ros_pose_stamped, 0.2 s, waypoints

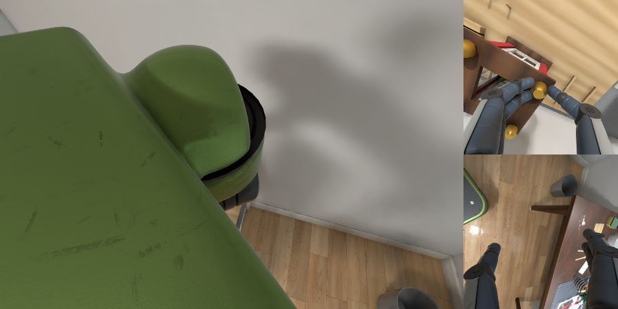R 339 -316 111, 40 -15 -90, 85 -31 43, 126, tips 0 -75 146, 12 74 147, -12 74 147. L 32 822 213, 5 -1 -100, -95 30 -5, 21, tips 0 19 145, 12 -19 146, -12 -19 147. Base. Head 68 55. Camera 59 70 998, 22 54 -82, 93 -38 0
right_pose: {position: {x: 0.3392, y: -0.3158, z: 0.1108}, orientation: {x: 0.800, y: 0.559, z: 0.125, w: 0.179}}
right_gripper: {position: 0.1261}
right_thumb: {thumb_x: 0.0000, thumb_y: -0.0749, thumb_z: 0.1456}
right_index: {index_x: 0.0115, index_y: 0.0737, index_z: 0.1467}
right_middle: {middle_x: -0.0115, middle_y: 0.0737, middle_z: 0.1467}
left_pose: {position: {x: 0.0320, y: 0.8217, z: 0.2127}, orientation: {x: -0.589, y: 0.807, z: -0.020, w: 0.018}}
left_gripper: {position: 0.0207}
left_thumb: {thumb_x: 0.0000, thumb_y: 0.0189, thumb_z: 0.1453}
left_index: {index_x: 0.0115, index_y: -0.0185, index_z: 0.1465}
left_middle: {middle_x: -0.0115, middle_y: -0.0193, middle_z: 0.1468}
base: {forward: 0.0000, left: 0.0000, turn_left: 0.000}
head: {pan: 1.181, tilt: 0.952}

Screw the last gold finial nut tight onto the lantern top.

right_pose: {position: {x: 0.3393, y: -0.3162, z: 0.1106}, orientation: {x: 0.800, y: 0.559, z: 0.125, w: 0.179}}
right_index: {index_x: 0.0115, index_y: 0.0736, index_z: 0.1468}
right_middle: {middle_x: -0.0115, middle_y: 0.0736, middle_z: 0.1468}
left_pose: {position: {x: 0.0330, y: 0.8209, z: 0.2122}, orientation: {x: -0.825, y: 0.565, z: -0.007, w: 0.015}}
left_gripper: {position: 0.0180}
left_thumb: {thumb_x: 0.0000, thumb_y: 0.0180, thumb_z: 0.1449}
left_index: {index_x: 0.0115, index_y: -0.0150, index_z: 0.1462}
left_middle: {middle_x: -0.0115, middle_y: -0.0175, middle_z: 0.1466}
base: {forward: 0.0001, left: 0.0000, turn_left: 0.000}
